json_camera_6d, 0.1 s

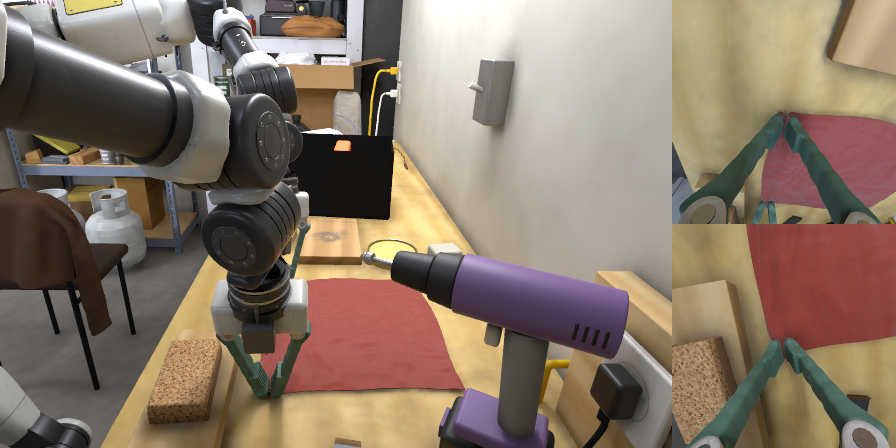R -85 204 544, -3 82 58, 100 0 6, 2. L -98 105 775, 0 98 19, 100 -1 6, 2. Camera 1309, 2 -92 -39
{"right": {"position": [-0.085, 0.204, 0.544], "rotation": [-0.050, -0.577, 0.815, 0.998, -0.005, 0.058], "gripper": 0.002}, "left": {"position": [-0.098, 0.105, 0.775], "rotation": [-0.059, -0.194, 0.979, 0.998, -0.008, 0.058], "gripper": 0.002}}

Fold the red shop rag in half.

{"right": {"position": [-0.085, 0.207, 0.546], "rotation": [-0.048, -0.578, 0.815, 0.998, -0.002, 0.058], "gripper": 0.004}, "left": {"position": [-0.098, 0.107, 0.776], "rotation": [-0.059, -0.194, 0.979, 0.998, -0.006, 0.059], "gripper": 0.004}}
